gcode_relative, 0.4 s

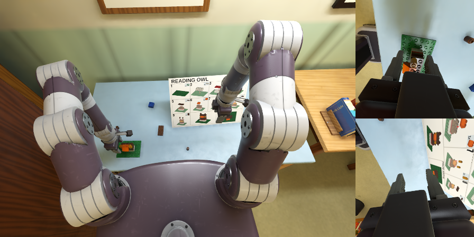R 388 -241 214, 0 0 -100, 100 -9 0, 49. L 335 268 76, 1 0 -100, 100 -10 1, 50. Base. Camera 8 -6 923, 48 -5 -88, -10 -99 0

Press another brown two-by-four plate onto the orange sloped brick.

T2 G91 G1 X0.6 Y-0.9 Z0.1 A0.0 B0.1 C0.0 S85.8
